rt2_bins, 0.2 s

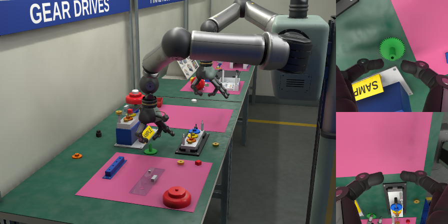R 426 -251 136, 0 0 -100, -100 0 0, 24, tips 0 -22 129, 23 102 129, 0 20 130, -23 103 129. L 574 127 46, 0 1 -100, 53 85 1, 25, tips 0 22 129, 23 -101 131, 0 -20 130, -23 -103 129. Base. Camera 115 1469 642, 26 -91 -32, -96 -27 -1

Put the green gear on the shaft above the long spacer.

0 128 128 128 128 128 128 206 128 128 128 128 128 128 128 128 128 128 128 128 128 128 124 128 128 128 205 128 128 128 128 128 128 128 128 128 128 128 128 128 128 128
